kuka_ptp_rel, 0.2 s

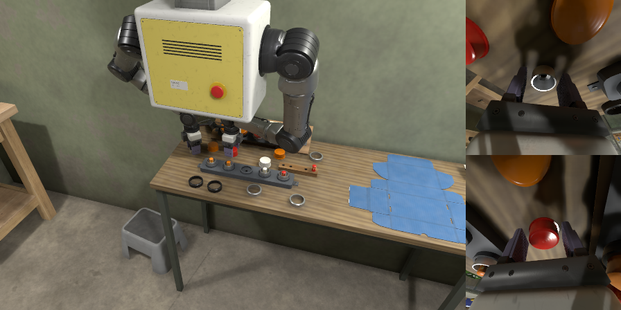R joints 21 4 -68 80 21 -84 -21, 335 50 22, 0 0 -100, 100 -9 0, 61. L joints 49 44 -113 105 39 -55 39, 293 223 23, 0 0 -100, -71 -70 0, 55. Torso joints 595. Base. Camera -797 -351 914, 75 26 -61, 32 -95 -1

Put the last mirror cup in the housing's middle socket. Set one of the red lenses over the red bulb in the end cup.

R: GRIP(42.8)
L: GRIP(33.8)
